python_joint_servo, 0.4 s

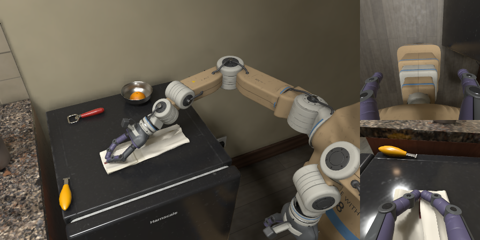R joints 98 77 -98 93 -28 -13 -172, 590 -513 24, 85 1 -53, 2 -100 0, 0, tips 0 -7 147, 0 9 148. L joints 134 -11 -91 94 -77 38 -71, 284 -20 71, 0 0 -100, 0 -100 0, 126, tips 0 75 146, 0 -74 147. Torso joints 342. Camera 653 196 775, -30 -69 -66, -92 40 0
right.servo_j([1.719, 1.337, -1.714, 1.617, -0.494, -0.219, -2.994])
right.gripper.move(0.000)
right.move_thumb(0.000, -0.007, 0.147)
right.move_index(0.000, 0.009, 0.148)
left.servo_j([2.347, -0.198, -1.597, 1.633, -1.335, 0.661, -1.238])
left.gripper.move(0.126)
left.move_thumb(0.000, 0.075, 0.146)
left.move_index(0.000, -0.074, 0.147)
torso.move(0.342)

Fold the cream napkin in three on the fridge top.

right.servo_j([1.713, 1.338, -1.711, 1.596, -0.488, -0.200, -3.005])
right.gripper.move(0.023)
right.move_thumb(0.000, -0.019, 0.146)
right.move_index(0.000, 0.019, 0.146)
